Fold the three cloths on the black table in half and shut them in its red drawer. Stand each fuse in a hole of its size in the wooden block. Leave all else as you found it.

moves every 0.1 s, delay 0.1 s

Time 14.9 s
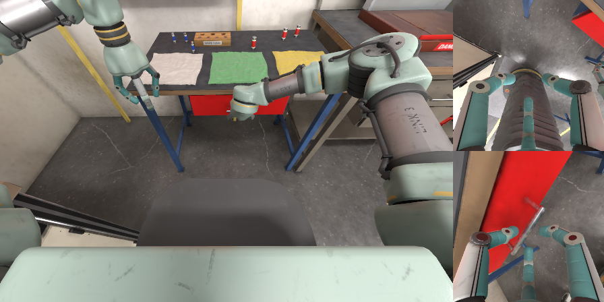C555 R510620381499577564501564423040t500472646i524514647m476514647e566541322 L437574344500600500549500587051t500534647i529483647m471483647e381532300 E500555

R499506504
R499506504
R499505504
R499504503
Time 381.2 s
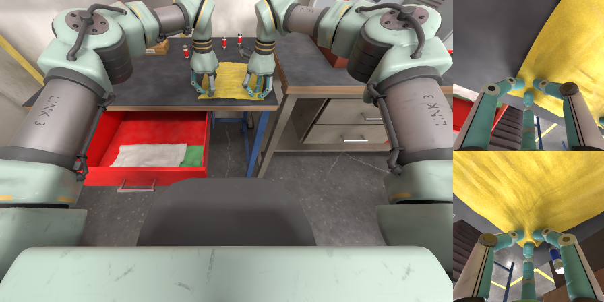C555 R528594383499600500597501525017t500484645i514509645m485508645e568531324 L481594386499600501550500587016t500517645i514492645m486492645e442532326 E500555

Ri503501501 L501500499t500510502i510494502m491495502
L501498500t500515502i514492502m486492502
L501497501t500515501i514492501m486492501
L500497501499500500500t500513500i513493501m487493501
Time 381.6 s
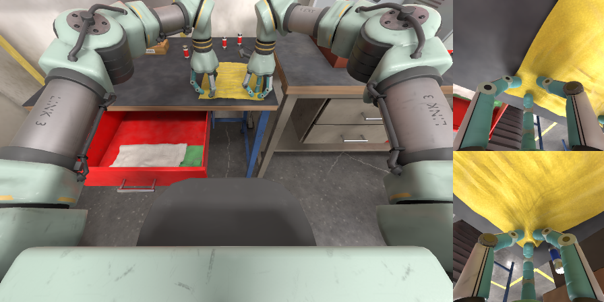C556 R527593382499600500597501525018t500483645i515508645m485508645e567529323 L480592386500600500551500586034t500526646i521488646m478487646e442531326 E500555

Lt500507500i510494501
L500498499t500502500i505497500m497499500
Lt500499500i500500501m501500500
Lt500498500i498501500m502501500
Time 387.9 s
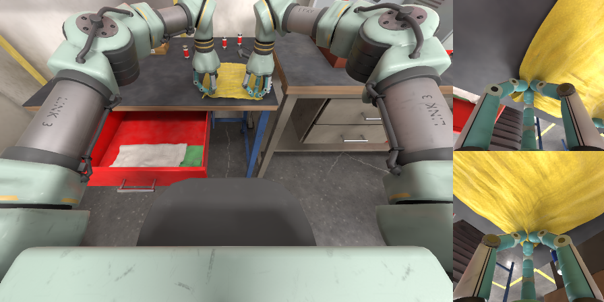C555 R527594383499600500597501526004t500488644i508503643m491504643e567531324 L482594387501600500551500586003t500511644i509495643m493497642e445533327 E500555

L500501497t500491496m509504495
Ri491496495m510495494 L500500497
Rt500509495m511495494
R502500499 Li491506495
hold
Rt500509496
Lt500492496
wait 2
R499497499i490495495 L498495498
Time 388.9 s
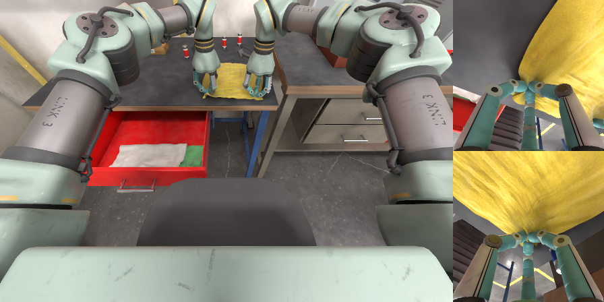C556 R527593382500600499597500525003t500490645i507503643m491505644e566529323 L482593386500600499551500586001t500509644i508494643m494500642e445532326 E500555

R496492499m511494494 L496491498
R492486499501500500500 L492484498501500500500m509502496
R488480498t500510495i490495494 L488479498i490507494
R483475497m512494493 L483475498
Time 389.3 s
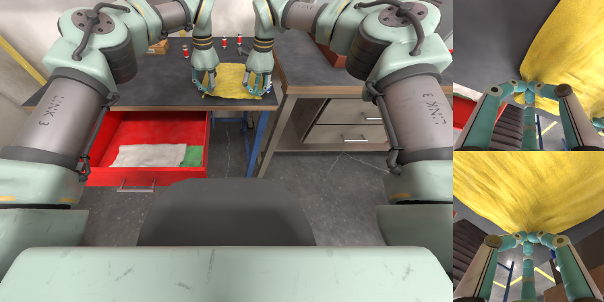C556 R526591382500600500597500525003t500490645i507503643m491505644e565528323 L480590386500600499551500586001t500508644i508494643m494499642e444531325 E500555

R479472497 L480472498
R478472497 L478472497
R477472497 L477472496
R479471496m512493493 L478472495
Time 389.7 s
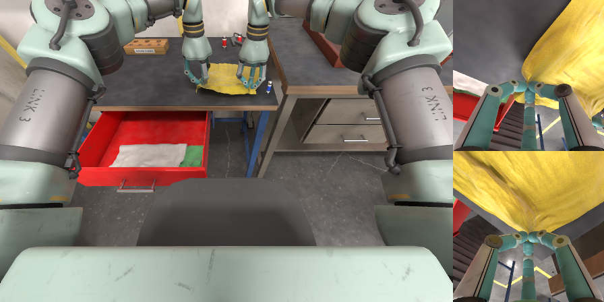C556 R519582382500600500597500525003t500490645i507503643m491505644e560524323 L474582386500600500551500586001t500508644i508494644m494499642e440526324 E500555

R480471495501500500500 L480470494501500501500
R482469494503500500500 L482469494502500501500
R483469493 L483468493503500500500
R484468492504500500500 L484469492503500500500
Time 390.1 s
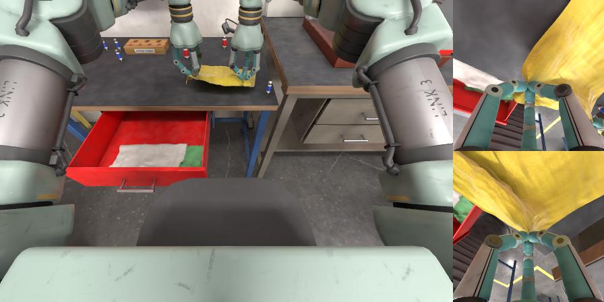C556 R513573381500600502597500525003t500490645i507503643m491505644e553519321 L468573385500600501551499586000t500508644i508494644m494499642e435520322 E500555

R485469491 L484468492503500500500
R487470491503500500500 L486470492503500500500
R489472491503500500500 L488471492503500500500
R492476493 L492476492503500500500
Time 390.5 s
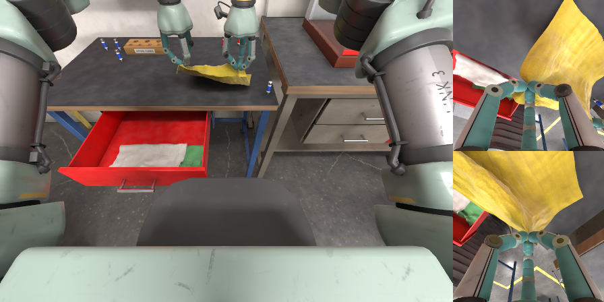C556 R508564379500600505597499525003t500490645i507503643m491505644e550514319 L463563383500600505551496586000t500508644i508494644m494499642e430513319 E500555

R494481494502500500500 L494481493
R497488495 L497488495
hold
hold
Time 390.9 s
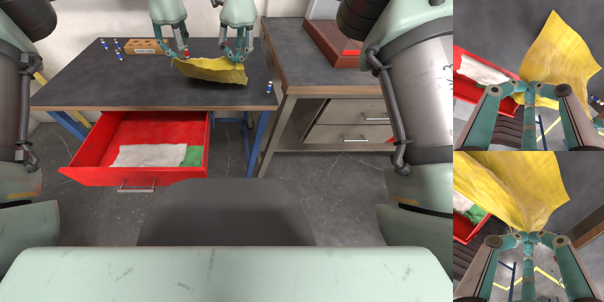C556 R506558378500600507597498525003t500490645i507503643m491505644e548510318 L461558382500600507551494586000t500508644i508494644m494499642e427509317 E500555

hold
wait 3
L501498499
hold
R502499498
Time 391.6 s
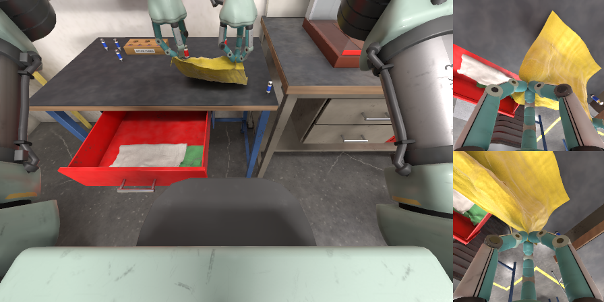C556 R506558377500600507597498525003t500490645i507503643m491505644e548509317 L461557382500600507551494586000t500508644i508494644m494499642e427509316 E500555

hold
hold
hold
R500494497 L500494496
R500488495 L500488494
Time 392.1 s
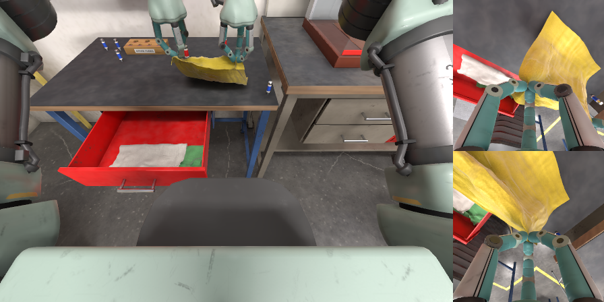C556 R506558377500600507597498525003t500490645i507503643m491505644e549509317 L461557382500600507551494586000t500508644i508494644m494499642e427509316 E500555

R500479491 L500480491
R500473488 L500474487
R501469483 L500470483
R501468480 L500468480
